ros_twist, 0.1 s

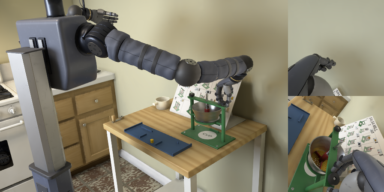R 495 -516 210, 0 0 -100, 51 86 0, 31, tips 14 23 125, 24 70 126, 6 70 125, -10 40 66, -22 39 60. L 516 115 610, 59 -79 -19, -77 -62 16, 96, tips 15 12 123, 21 -106 124, 4 -106 125, -13 -107 122, -28 -104 102. Base. Camera -670 -989 693, 74 59 -33, 60 -79 -8

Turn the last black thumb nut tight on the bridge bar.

right_twist: {linear: {x: 0.003, y: 0.004, z: 0.000}, angular: {x: 0.00, y: 0.00, z: 1.87}}
right_gripper: {position: 0.032}
right_thumb: {thumb_x: 0.000, thumb_y: 0.000, thumb_z: 0.000}
right_index: {index_x: 0.000, index_y: 0.000, index_z: 0.000}
right_middle: {middle_x: 0.000, middle_y: 0.000, middle_z: 0.000}
right_ring: {ring_x: 0.000, ring_y: 0.000, ring_z: 0.000}
right_little: {little_x: 0.000, little_y: 0.000, little_z: 0.000}
left_twist: {linear: {x: 0.000, y: 0.000, z: 0.000}, angular: {x: 0.00, y: 0.00, z: 0.00}}
left_gripper: {position: 0.096}
left_thumb: {thumb_x: 0.000, thumb_y: 0.000, thumb_z: 0.000}
left_index: {index_x: 0.000, index_y: 0.000, index_z: 0.000}
left_middle: {middle_x: 0.000, middle_y: 0.000, middle_z: 0.000}
left_ring: {ring_x: 0.000, ring_y: 0.000, ring_z: 0.000}
left_little: {little_x: 0.000, little_y: 0.000, little_z: 0.000}
cmd_vel: {linear: {x: 0.000, y: 0.000}, angular: {z: 0.00}}
